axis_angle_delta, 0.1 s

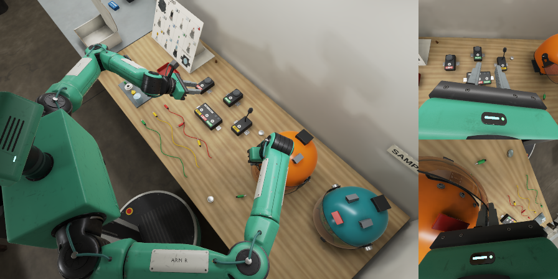R 637 -135 219, -25 26 -93, -86 38 33, 4. L 575 248 300, 76 0 -65, 0 -100 0, 33. Base. Camera 412 -460 1205, 10 45 -89, 89 -44 -12

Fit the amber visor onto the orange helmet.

right position: 0.1 0.0 0.0; rotation: 0.44 -0.89 -0.10 0.3; gripper: 0.0
left position: 0.0 0.0 0.0; rotation: 0.34 0.94 0.04 0.1
base: 0.0 0.0 0.0
